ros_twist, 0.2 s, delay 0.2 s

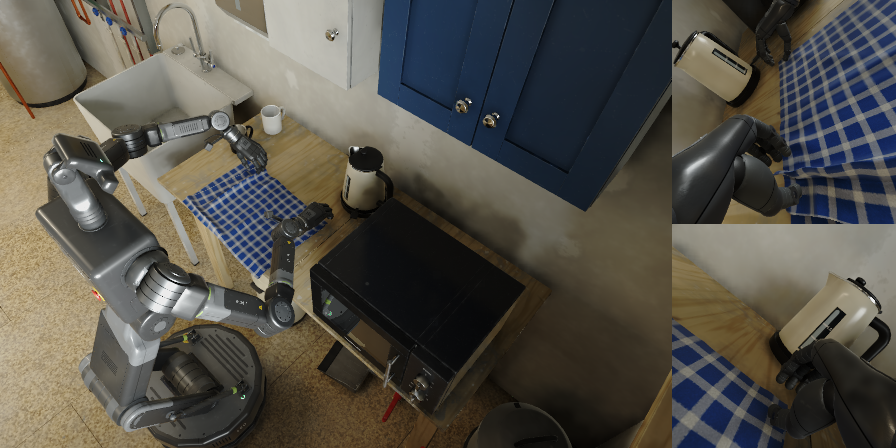R 609 -130 885, 47 5 -88, 88 8 47, 27, tips 15 26 124, 21 67 125, 4 67 125, -13 67 122, -27 70 109. L 589 198 922, 10 -1 -99, -25 97 -3, 36, tips 15 -22 124, 21 -72 126, 4 -72 126, -12 -73 122, -28 -75 109. Camera -132 -910 2261, 44 42 -80, 68 -73 0

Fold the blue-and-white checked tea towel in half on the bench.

right_twist: {linear: {x: 0.000, y: 0.000, z: 0.000}, angular: {x: 0.00, y: 0.00, z: 0.00}}
right_gripper: {position: 0.034}
right_thumb: {thumb_x: 0.000, thumb_y: 0.000, thumb_z: 0.000}
right_index: {index_x: 0.000, index_y: 0.000, index_z: 0.000}
right_middle: {middle_x: 0.000, middle_y: 0.000, middle_z: 0.000}
right_ring: {ring_x: 0.000, ring_y: 0.000, ring_z: 0.000}
right_little: {little_x: 0.000, little_y: 0.000, little_z: 0.000}
left_twist: {linear: {x: 0.003, y: -0.003, z: -0.068}, angular: {x: 0.03, y: -0.03, z: -0.14}}
left_gripper: {position: 0.035}
left_thumb: {thumb_x: 0.000, thumb_y: 0.000, thumb_z: 0.000}
left_index: {index_x: 0.000, index_y: 0.000, index_z: 0.000}
left_middle: {middle_x: 0.000, middle_y: 0.000, middle_z: 0.000}
left_ring: {ring_x: 0.000, ring_y: 0.000, ring_z: 0.000}
left_little: {little_x: 0.000, little_y: 0.000, little_z: 0.000}
